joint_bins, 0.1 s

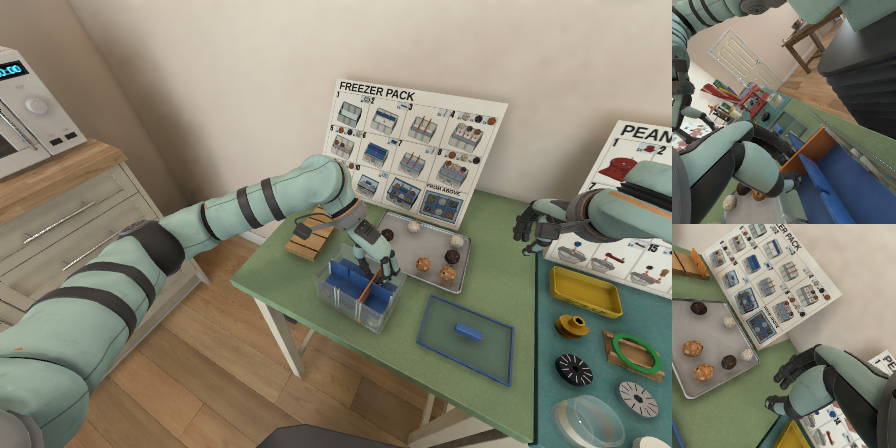R joints 131 80 -128 127 -131 55 -111, 482 -238 152, 0 0 -100, 100 0 0, 18, tips 13 24 105, 20 54 105, 6 55 106. L joints 67 38 -51 96 130 -87 -26, 426 5 77, -7 -11 -99, 39 91 -13, 18, tips 13 -25 104, 20 -55 106, 5 -55 105. Torso joints 235. Base. Camera 149 16 500, 67 15 -72, 19 -98 -3

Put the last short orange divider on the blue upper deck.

128 128 128 128 128 128 128 56 128 128 128 128 128 128 128 128 128 128 128 128 128 128 128 128 56 128 128 128 128 128 128 128 128 128 128 128 128 128
